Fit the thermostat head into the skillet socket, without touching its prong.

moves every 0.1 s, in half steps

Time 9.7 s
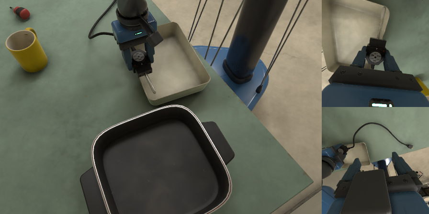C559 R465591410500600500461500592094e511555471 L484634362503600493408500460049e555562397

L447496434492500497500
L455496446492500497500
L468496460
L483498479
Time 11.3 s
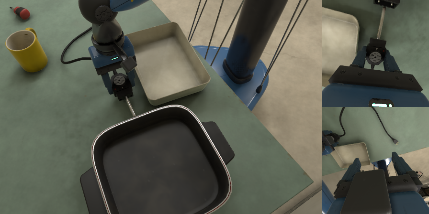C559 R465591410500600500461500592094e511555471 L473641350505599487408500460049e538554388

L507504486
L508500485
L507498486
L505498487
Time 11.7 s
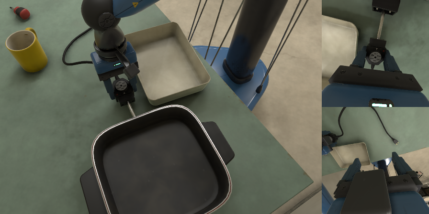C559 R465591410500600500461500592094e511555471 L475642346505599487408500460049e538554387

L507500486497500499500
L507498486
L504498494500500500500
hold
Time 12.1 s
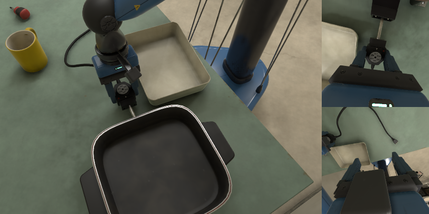C559 R465591410500600500461500592094e511555471 L476642343506599486408500460049e538553386

hold
L506498488
L509498478
L512498474
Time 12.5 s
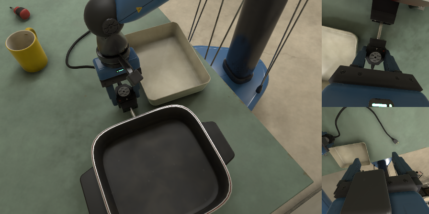C559 R465591410500600500461500592094e511555471 L477642341505599486408500460049e538553385

L512500474
L512500474
L511500472
L512500470
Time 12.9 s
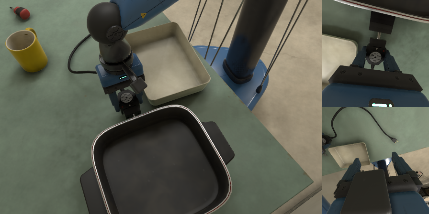C559 R465591411500600500461500592094e511555472 L479642337506599487408500460049e539553383

L514500465
L518500458
L518500458
L517500461
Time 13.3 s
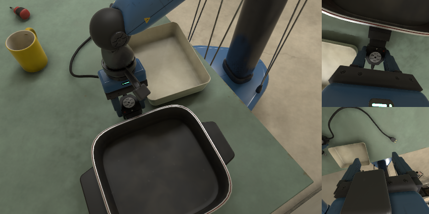C559 R464591411500600500461500592094e511555471 L481642333505599487408500460049e539552381

L515500466
L512498470
R501498502 L510498475
L509498476
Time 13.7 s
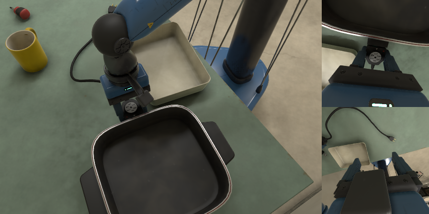C559 R464591411500600500461500592094e511555471 L482642330505599487408500460049e539552379

L509498476
hold
hold
L506498484
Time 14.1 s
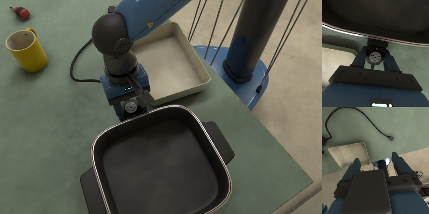C559 R464591411500600500461500592094e511555472 L482642330505599488408500460049e539552379

L501498493
L500498500
R503500496 L498498505
R501500502 L497498508
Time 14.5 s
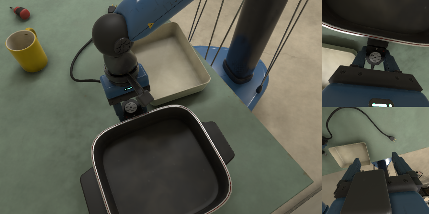C559 R465591409500600500461500592094e511555471 L482642330505599487408500460049e539552380

L497498508
L495498509
hold
hold
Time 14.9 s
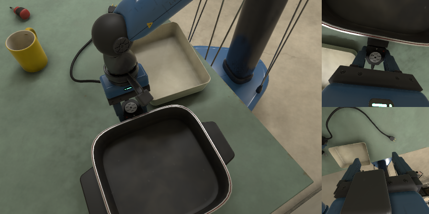C559 R465591410500600500461500592094e511555471 L482643330506599486408500460049e539552380

L495498509500500500520
hold
hold
hold
L500498504
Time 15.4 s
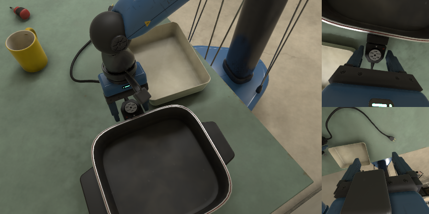C559 R465591411500600500461500592094e511555472 L481642331506599486408500460069e538552380

hold
R503498496 L505498497501500502504
L501484502
L497468508500500500508
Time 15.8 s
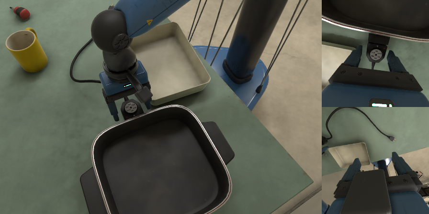C559 R465591410500600500461500592094e511555471 L481641332505599487408499460073e540553381

R499500503 L492452520
L490440525500500500508
R500500504 L488434526
L490438525499500498505
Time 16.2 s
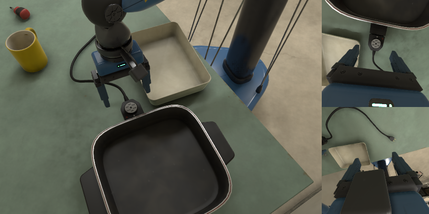C559 R465591410500600500461500592094e511555471 L479628336505599486408499460089e544556385

L492448517
L494462512502500499500
L496480506
L499494503
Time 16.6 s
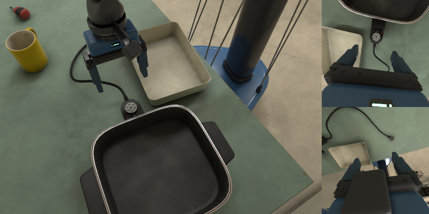C559 R465591410500600500461500592094e511555471 L478620339505599486408500460094e544557387

hold
hold
hold
hold
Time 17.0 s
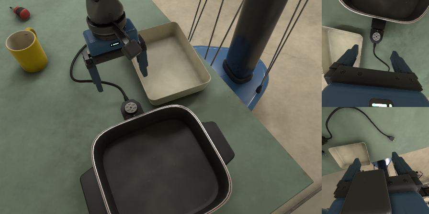C559 R465591410500600500461500592094e511555471 L478620339506599487408500460094e544557387

hold
hold
hold
hold
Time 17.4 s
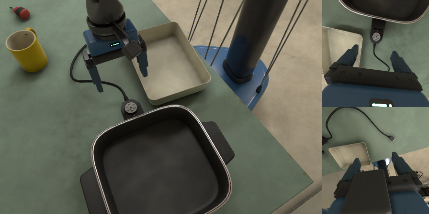C559 R465591410500600500461500592094e511555471 L478620339506599487408500460094e544556387

hold
hold
hold
hold
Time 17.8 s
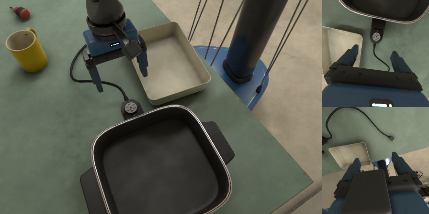C559 R465591410500600500461500592094e511555471 L478620339506599487408500460094e544556387

done
